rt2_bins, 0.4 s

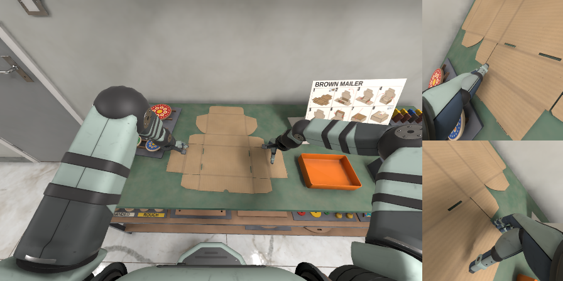R 550 -279 823, -21 4 -98, 97 -12 -21, 81, tips 13 -10 103, 18 89 104, 3 91 105, -11 90 102. L 535 159 819, -29 8 -95, -93 21 30, 25, tips 47 -87 63, 22 -121 81, 3 -129 85, -15 -123 81. Base. Head 0 52. Camera 131 -1 1470, 61 0 -79, 0 -100 0

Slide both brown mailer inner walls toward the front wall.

0 77 147 128 126 128 130 0 128 128 128 128 128 128 128 128 128 128 128 128 73 144 127 128 128 129 176 128 128 128 128 128 128 129 127 127 128 128 128 128 128 128 128 128
